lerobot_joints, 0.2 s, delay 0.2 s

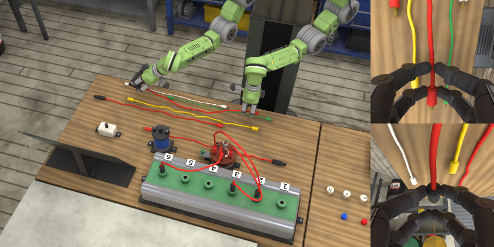R joints 27 -19 44 77 -11 -96 3, 391 -539 901, -2 -71 -71, 100 -3 0, 12, tips 18 -12 146, 18 16 146, -18 4 145, -18 -6 145. L joints -36 -21 69 56 47 -129 81, 402 -33 891, 0 0 -100, -100 1 0, 1, tips 18 8 144, 18 -9 144, -18 -11 145, -18 12 145. Torso joints 766. Base. Camera 1533 69 2252, -58 -20 -79, -29 96 -2
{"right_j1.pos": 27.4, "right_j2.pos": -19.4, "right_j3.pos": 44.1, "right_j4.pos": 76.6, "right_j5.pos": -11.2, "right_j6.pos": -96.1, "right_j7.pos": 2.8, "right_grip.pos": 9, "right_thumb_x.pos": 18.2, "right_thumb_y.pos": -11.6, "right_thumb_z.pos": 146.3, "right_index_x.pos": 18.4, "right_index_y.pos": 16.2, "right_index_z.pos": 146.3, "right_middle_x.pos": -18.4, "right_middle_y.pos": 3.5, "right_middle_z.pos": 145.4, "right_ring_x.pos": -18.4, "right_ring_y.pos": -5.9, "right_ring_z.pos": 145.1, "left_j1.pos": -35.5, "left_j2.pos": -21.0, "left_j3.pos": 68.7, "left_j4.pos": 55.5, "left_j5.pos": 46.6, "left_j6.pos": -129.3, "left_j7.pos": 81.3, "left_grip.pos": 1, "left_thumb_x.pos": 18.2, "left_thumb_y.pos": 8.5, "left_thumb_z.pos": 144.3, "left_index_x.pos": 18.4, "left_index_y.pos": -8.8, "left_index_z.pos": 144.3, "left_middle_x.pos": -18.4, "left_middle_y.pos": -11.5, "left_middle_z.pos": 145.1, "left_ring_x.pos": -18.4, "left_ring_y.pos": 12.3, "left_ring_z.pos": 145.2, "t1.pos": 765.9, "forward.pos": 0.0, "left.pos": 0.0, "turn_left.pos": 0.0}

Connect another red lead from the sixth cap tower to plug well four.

{"right_j1.pos": 16.5, "right_j2.pos": -20.0, "right_j3.pos": 51.4, "right_j4.pos": 78.2, "right_j5.pos": -4.3, "right_j6.pos": -115.1, "right_j7.pos": 14.7, "right_grip.pos": 0, "right_thumb_x.pos": 18.1, "right_thumb_y.pos": 21.4, "right_thumb_z.pos": 124.3, "right_index_x.pos": 19.4, "right_index_y.pos": -31.8, "right_index_z.pos": 112.3, "right_middle_x.pos": -18.4, "right_middle_y.pos": -37.5, "right_middle_z.pos": 109.4, "right_ring_x.pos": -18.4, "right_ring_y.pos": 35.1, "right_ring_z.pos": 111.1, "left_j1.pos": -29.6, "left_j2.pos": -23.0, "left_j3.pos": 72.4, "left_j4.pos": 57.8, "left_j5.pos": 49.7, "left_j6.pos": -131.3, "left_j7.pos": 78.7, "left_grip.pos": 0, "left_thumb_x.pos": 18.2, "left_thumb_y.pos": -24.5, "left_thumb_z.pos": 121.3, "left_index_x.pos": 18.4, "left_index_y.pos": 36.1, "left_index_z.pos": 107.3, "left_middle_x.pos": -18.4, "left_middle_y.pos": 35.6, "left_middle_z.pos": 106.1, "left_ring_x.pos": -18.4, "left_ring_y.pos": -35.7, "left_ring_z.pos": 106.7, "t1.pos": 765.9, "forward.pos": 0.0, "left.pos": 0.0, "turn_left.pos": 0.0}
